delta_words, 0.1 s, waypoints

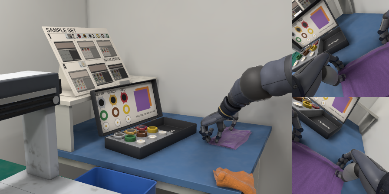R 373 415 1336, -7 99 -11, -83 0 55, 13, tips 15 33 125, 24 62 125, 6 60 126, -10 40 66, -21 39 59. L 268 416 1176, 7 99 10, 83 0 -55, 17, tips 15 -31 124, 24 -64 125, 6 -62 125, -10 -40 66, -21 -39 59. Base. Camera 432, 0 20 98, 100 0 0

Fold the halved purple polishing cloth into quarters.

R right 1 up 1 near 2 tipaway 0 close 13t500507499i500494500m500492499r500501500l499500500 L right 2 near 2 close 17t500495500i500505500m500506500r500499500l500500499 B500500499
